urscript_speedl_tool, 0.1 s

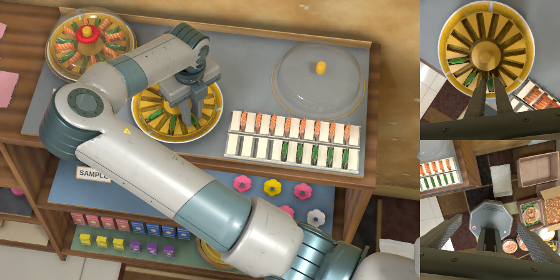R 427 1068 575, 0 100 0, 88 0 -47, 128. L -57 1326 850, 0 100 0, 81 0 59, 18. Base. Camera 2213, -1 86 51, 100 1 0

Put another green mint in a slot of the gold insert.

speedl(in_tool([0.000, 0.000, 0.000, 0.00, 0.00, 0.00]), a=5) # right
rq_move(0) # right
speedl(in_tool([-0.050, 0.035, -0.053, -0.06, 0.03, 0.26]), a=5) # left
rq_move(218) # left
set_base([0.000, 0.000, 0.00])
